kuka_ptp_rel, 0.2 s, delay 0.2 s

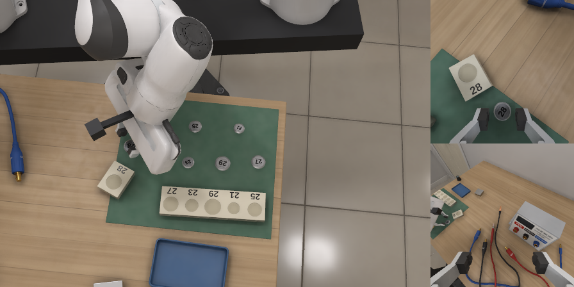R joints -39 -51 21 162 72 54 92, 447 -400 307, 66 36 -66, 47 -89 -1, 80. L joints -53 -72 101 137 118 63 95, 441 -26 34, 22 -45 -86, -90 -44 0, 34. Camera 846 90 999, -37 4 -93, 6 100 2

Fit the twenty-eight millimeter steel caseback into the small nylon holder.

R: PTP_REL {A1 0.00, A2 -0.05, A3 -0.02, A4 0.02, A5 -0.02, A6 0.02, A7 0.01}
L: PTP_REL {A1 -0.24, A2 -0.15, A3 0.64, A4 -0.16, A5 0.61, A6 -0.24, A7 -0.28}
